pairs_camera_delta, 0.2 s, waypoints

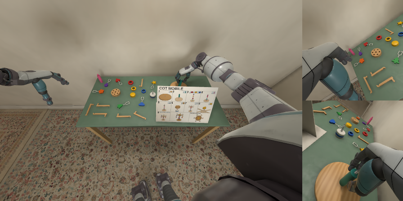R 292 -188 971, -1 59 81, -100 -7 4, 26, tips 19 37 153, 35 86 155, 9 82 153. L -511 -49 550, 0 58 81, -5 81 -58, 119, tips 22 14 152, 30 -130 154, 6 -130 154. Base. Head -20 54. Camera 775, 0 -59 -81

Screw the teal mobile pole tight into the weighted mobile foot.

R: position x=-2 y=-1 z=+1 rotation rx=+0.0 ry=-7.0 rz=-10.2 grip=-3 thumb thumb_x=+2 thumb_y=+1 thumb_z=+0 index index_x=-1 index_y=-7 index_z=-1 middle middle_x=+0 middle_y=+2 middle_z=+1 | L: position x=-1 y=+0 z=+0 | base forward=+0 left=+0 turn_left=+0.0
